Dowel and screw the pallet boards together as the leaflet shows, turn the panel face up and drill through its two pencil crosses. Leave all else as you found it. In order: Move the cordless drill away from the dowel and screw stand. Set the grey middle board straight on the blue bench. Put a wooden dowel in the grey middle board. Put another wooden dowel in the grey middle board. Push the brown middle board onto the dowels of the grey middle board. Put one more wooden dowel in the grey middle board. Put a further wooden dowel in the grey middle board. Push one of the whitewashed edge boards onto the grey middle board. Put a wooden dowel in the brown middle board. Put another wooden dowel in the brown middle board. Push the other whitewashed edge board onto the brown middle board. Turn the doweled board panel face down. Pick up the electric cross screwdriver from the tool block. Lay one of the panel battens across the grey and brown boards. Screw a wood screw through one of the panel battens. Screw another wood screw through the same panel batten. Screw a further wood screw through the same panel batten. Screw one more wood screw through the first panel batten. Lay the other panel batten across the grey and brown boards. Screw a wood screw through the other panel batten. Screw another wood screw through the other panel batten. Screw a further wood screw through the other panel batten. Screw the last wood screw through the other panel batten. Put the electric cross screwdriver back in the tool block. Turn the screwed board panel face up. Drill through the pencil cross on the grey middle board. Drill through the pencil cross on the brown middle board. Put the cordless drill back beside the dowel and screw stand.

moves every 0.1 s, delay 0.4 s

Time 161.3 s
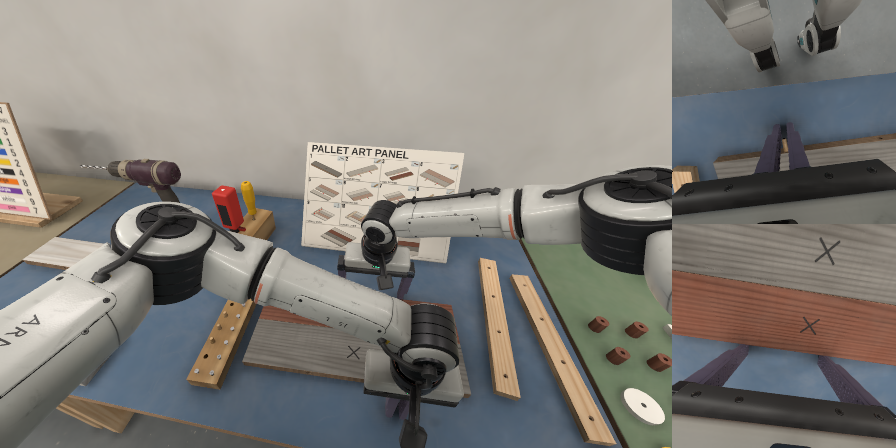C540 R521640351502599514401500514128e572539300 L525640289500600500401500514001e455548299 E500540

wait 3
R500501497 L501500503
R499501495499501500500 L501500507501500500500
R499501494498502501500 L501501508502500500500
R499502491 L501501512
R498502489497503500500 L502501515
R498503487496504500500 L502501517503499499500
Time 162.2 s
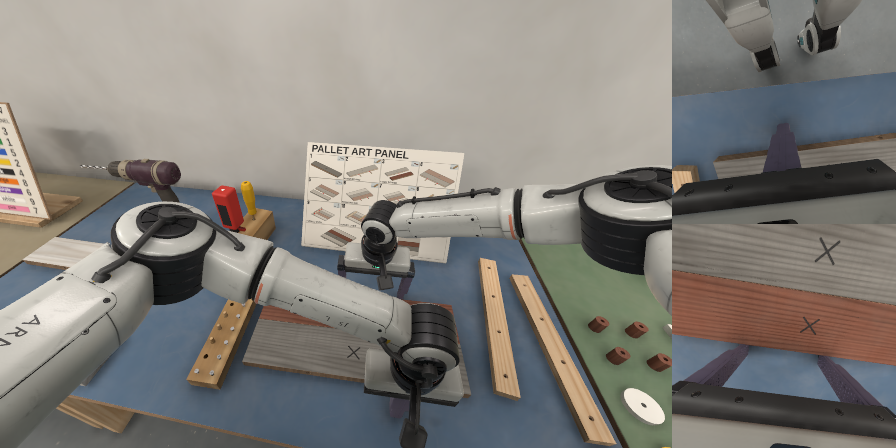C540 R521640351502599514401500514128e572539300 L525640289500600500401500514000e455548299 E500540

R498503486496505500500 L502501518505499499500
R497504483 L502502521
R497504482495506501500 L503501523505499499500
R496505480494507501500 L503502524506499499500
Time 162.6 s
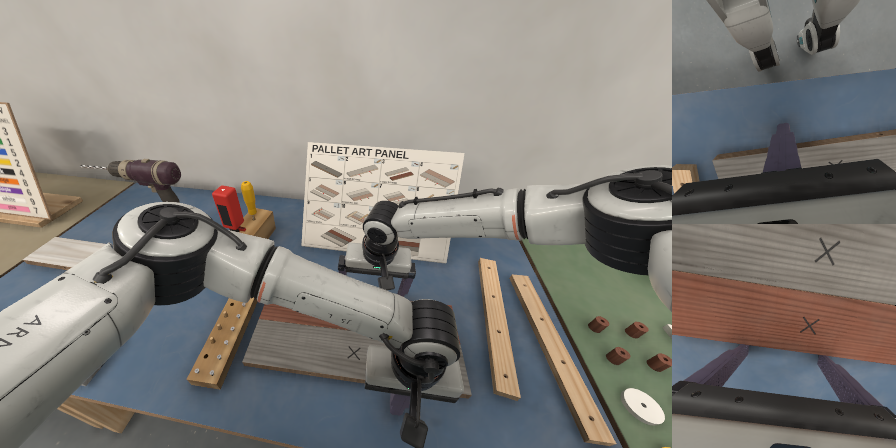C540 R521640350502599514401500514128e573539300 L525640290500600500401500514000e455548299 E500540

L502502524
hold
hold
R496505485495505500500 L501501516505499499500
